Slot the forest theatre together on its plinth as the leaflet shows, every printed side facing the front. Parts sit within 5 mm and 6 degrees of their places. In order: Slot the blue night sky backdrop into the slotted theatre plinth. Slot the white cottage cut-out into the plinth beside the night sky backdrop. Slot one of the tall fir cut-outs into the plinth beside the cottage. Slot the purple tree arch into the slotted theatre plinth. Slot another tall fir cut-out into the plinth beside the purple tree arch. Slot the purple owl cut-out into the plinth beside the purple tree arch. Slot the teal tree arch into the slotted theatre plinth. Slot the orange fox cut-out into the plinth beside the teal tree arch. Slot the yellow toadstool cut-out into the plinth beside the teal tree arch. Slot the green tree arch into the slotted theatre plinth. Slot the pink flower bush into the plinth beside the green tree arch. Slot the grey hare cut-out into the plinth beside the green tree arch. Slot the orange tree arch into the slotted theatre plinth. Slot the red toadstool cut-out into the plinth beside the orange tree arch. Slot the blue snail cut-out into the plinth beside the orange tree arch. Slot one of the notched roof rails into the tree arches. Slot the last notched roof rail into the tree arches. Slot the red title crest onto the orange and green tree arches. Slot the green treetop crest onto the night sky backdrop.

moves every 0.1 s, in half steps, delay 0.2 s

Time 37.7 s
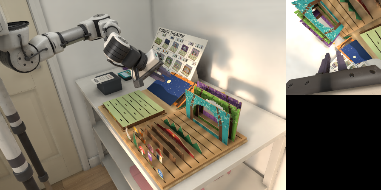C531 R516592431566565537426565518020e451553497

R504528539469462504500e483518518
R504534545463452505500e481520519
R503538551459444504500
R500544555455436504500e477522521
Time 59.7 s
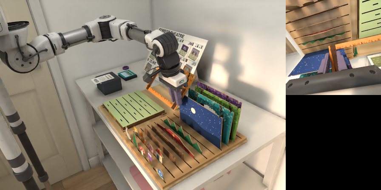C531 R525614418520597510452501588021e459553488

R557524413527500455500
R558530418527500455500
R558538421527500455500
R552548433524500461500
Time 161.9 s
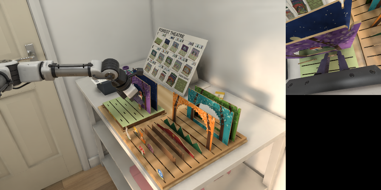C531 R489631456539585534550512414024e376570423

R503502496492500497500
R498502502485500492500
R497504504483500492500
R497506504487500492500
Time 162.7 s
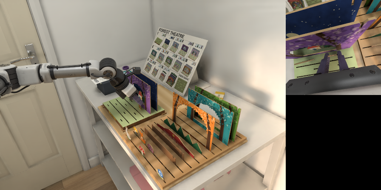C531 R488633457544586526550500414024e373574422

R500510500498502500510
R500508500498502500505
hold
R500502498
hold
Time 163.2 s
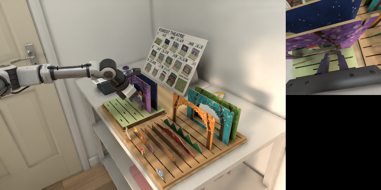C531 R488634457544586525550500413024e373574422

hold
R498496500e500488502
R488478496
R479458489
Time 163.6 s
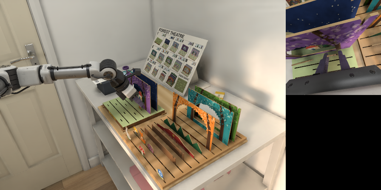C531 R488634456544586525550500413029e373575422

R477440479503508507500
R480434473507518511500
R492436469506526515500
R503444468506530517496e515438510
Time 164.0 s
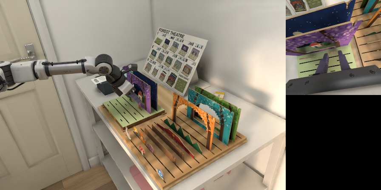C531 R485626454543587525548501412029e370569421

R515450464507532519500e529440512
R521456463507532519500e537450511
R532460462505534519500e544458514
R537466465504534517500e553464514
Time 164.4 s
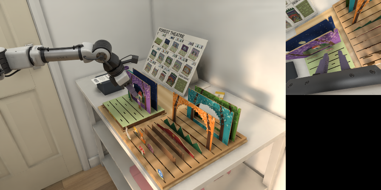C531 R485614447538590521529511405029e372557423

R545468470504534517500
R549480471504534517500
R556482476504534515500
R558488478504534515500
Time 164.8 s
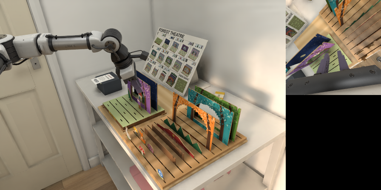C531 R492607440531594517503517401025e383549426

R559492482504534515500
R561496484502534514500
R562500489500534514500e581494499
R562502489500534514500e581494495
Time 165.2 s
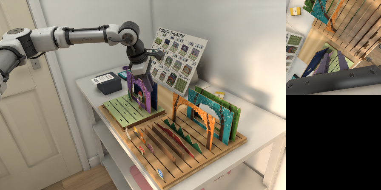C531 R504604435524596513477518405025e398546428

R560502488500534514500e582496491
R560502488500536512500
R560502490500536512500
R562504491498534512500
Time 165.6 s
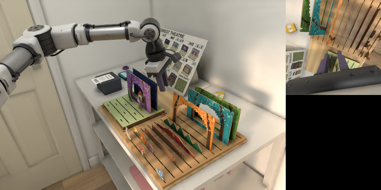C531 R517604433516598508452515414025e416546427

R562504489498534512500
R561504486498536512500
R561504486496536512500
R561504486497534510500
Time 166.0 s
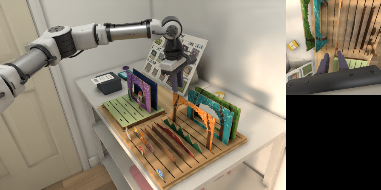C531 R529605430508600504430508429025e433547423

R560504488497526506500
R554504489499516504500
R533502493500506502500
hold
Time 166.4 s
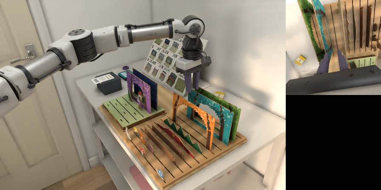C531 R542605427501600500415501447025e451550414

R502500500
hold
R503500496e504492499
R513502480e511490492
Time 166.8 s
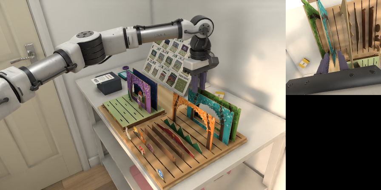C531 R546606426500600500414500449025e456550411

R526504459
R529512454
R524520461
R513528478
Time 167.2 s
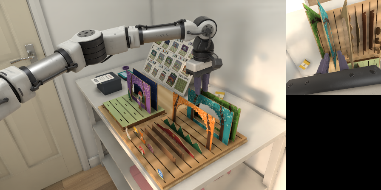C531 R549606422500600500414500449025e459549409

R505532491
R500534498
R500530500
R500520500
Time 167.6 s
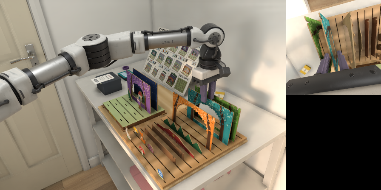C531 R552612417500600500414500449025e461552407

hold
hold
R500498500500502500475
hold
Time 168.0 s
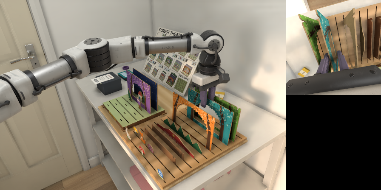C531 R552616417500600500414500449025e461555407

R500500500500500500500
hold
hold
hold
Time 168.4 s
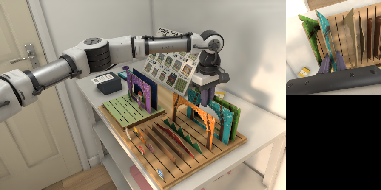C531 R552616417500600500414500450011e461555407

R500496500
R500484500
R498468502
R489452508e489470507
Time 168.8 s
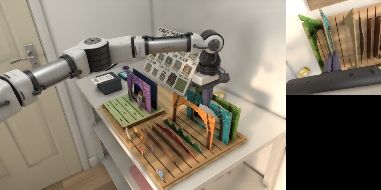C531 R552615417500600500414500450002e461555407

R477440519
R464424529
R452414538498500500500
R446410541e452452524
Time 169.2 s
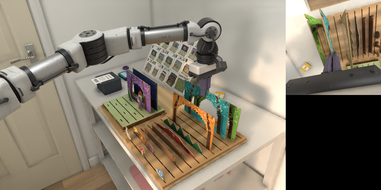C531 R549605419500600500414500450002e459549409

R443410542e451452519
R438414540e449456519
R432420539498500500500e445458520
R422430537
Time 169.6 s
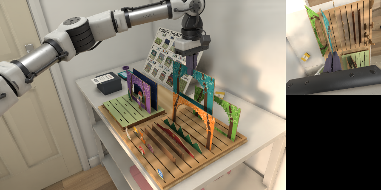C531 R538586428501600499414501450002e449540414

R412438534
R403454527
R396472522498500500500e399484526
R394492521e394492523
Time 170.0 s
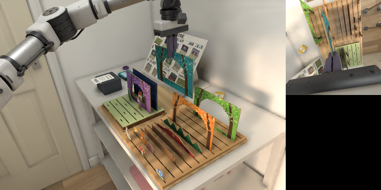C531 R521572436501600499414501450002e435533419

R396510524e396506520
R404534533e407518515
R415552543498500502500e420526511
R430568551
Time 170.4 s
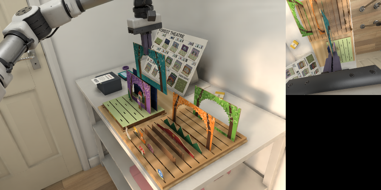C531 R502570440502600498414501450002e413531424

R444578555498500500500
R456588556
R464590557e471544506
R468588556e483540506
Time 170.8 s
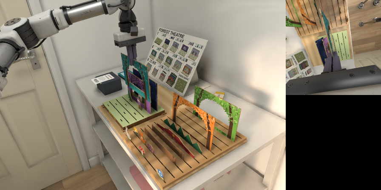C531 R485586451502600497414500450002e399539426

R470582552e483544504
R478568541e490536503
R486548528e494526501
R494524513500500500500e496512499
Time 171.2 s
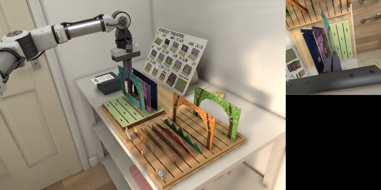C531 R479604463502600496414500450002e395548427

hold
hold
hold
hold
R500504500
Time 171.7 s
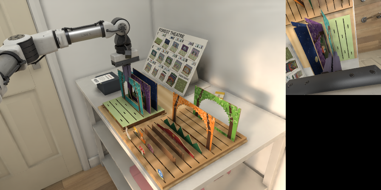C531 R478608465502600496414500450002e394552428

R502510502
R502512500
R500510500
R495506505
R492502511
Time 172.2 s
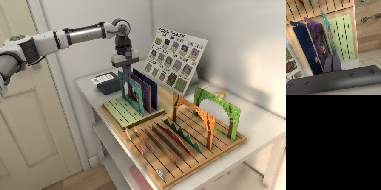C531 R478610465502600496414499450002e395553428

R495502507502500500500
R500504500504500501500
R503506496506500503500
R503508496506500503500
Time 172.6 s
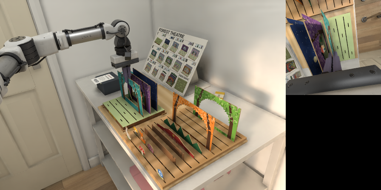C531 R477611467502600496414500450002e394553428

R502506498
hold
hold
R506504501499500504500
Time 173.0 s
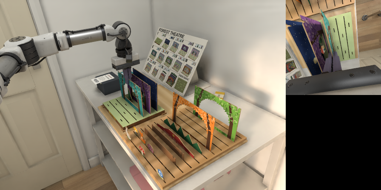C531 R478612466500600499413500450002e394553428

R510508501497500508511
R508508501
hold
R500500500500500500500
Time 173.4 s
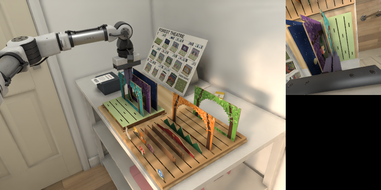C531 R479613466498600498414497450002e397554428

hold
hold
R500496500
R500476500
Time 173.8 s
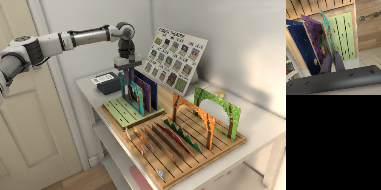C531 R479613466497600497414496450013e398554428

R502454500e504472499
R501450494e502468498
R500460486500498500500
R500480470502492498500
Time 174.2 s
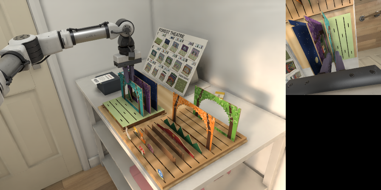C531 R479609466497600497414496450013e398551428

R500492456503482494522
R500500445505472491500
R500502445506466489500e454496494
R502504446504466488500
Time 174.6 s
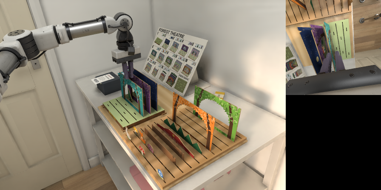C531 R479603460499600499417498445013e395548427

R502504446504464488500
R502504444504464488500
R502504446502464488500
R502506446502464486500e469500492
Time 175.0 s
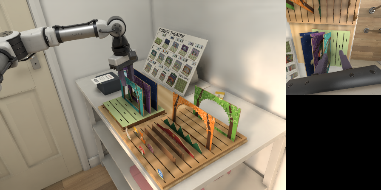C531 R479604449507600503433507426035e386548426

R502508446502464486500
R502510446500466486500
R504510446498466486500
R503512448498466484500
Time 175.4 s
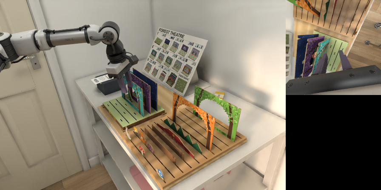C531 R479605437515598508456514411035e379548424

R503514448500464484500
R505518448498464484500
R507522450496466483500e494514497
R506528454496466485500
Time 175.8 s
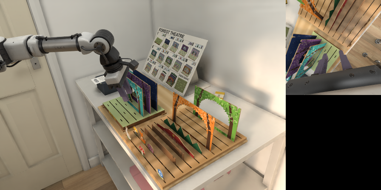C531 R480607426524596513481517403035e375551423

R508532457496466483500
R508532457494466483500
R508532457495466481500
R508530455495468481500
